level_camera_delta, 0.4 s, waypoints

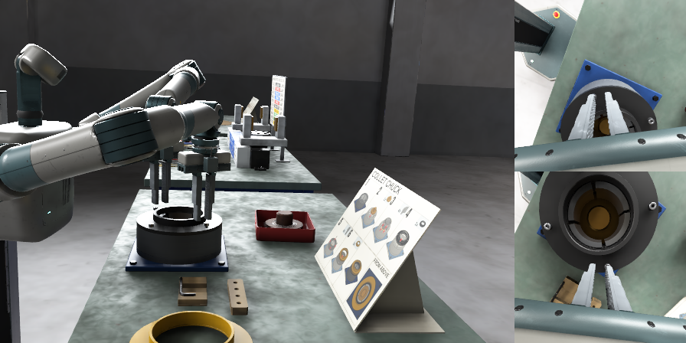R -123 383 1301, -1 100 0, 84 1 54, 20. L -259 384 1447, 0 100 1, 77 -1 63, 20. Base. Camera 520, 1 20 98, 100 -5 0

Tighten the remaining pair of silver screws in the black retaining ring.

R511507511500386500500 L489506490500386501500 B500500500
